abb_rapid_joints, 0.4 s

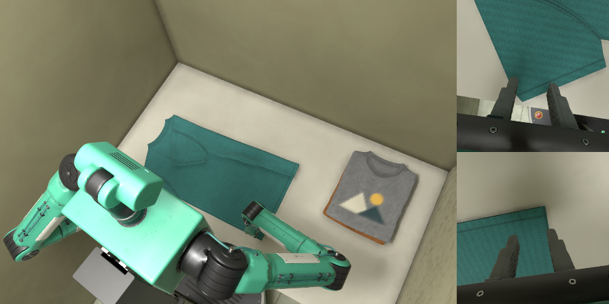R joints 38 35 -99 103 -144 68 -12, 329 -131 68, 0 0 -100, -100 -10 0, 36. L joints -55 22 -1 115 3 -41 26, 150 349 70, 33 4 -94, 12 -99 0, 38. Torso joints 923. Base. Camera 6 -495 1792, 28 35 -89, 58 -80 -13
T_ROB_R: MoveAbsJ [38.1,34.8,-98.9,102.7,-144.2,67.6,-12.5], vmax, fine, tool0;
T_ROB_R: g_MoveTo 36.2;
T_ROB_L: MoveAbsJ [-54.8,22.4,-1.5,115.5,3.5,-41.0,25.7], vmax, fine, tool0;
T_ROB_L: g_MoveTo 38.0;
Set_torso [923.2];
Set_base [0.0,0.0,0.0];

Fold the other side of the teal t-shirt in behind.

T_ROB_L: MoveAbsJ [-56.1,22.3,-1.2,115.1,3.1,-38.7,25.5], vmax, fine, tool0;
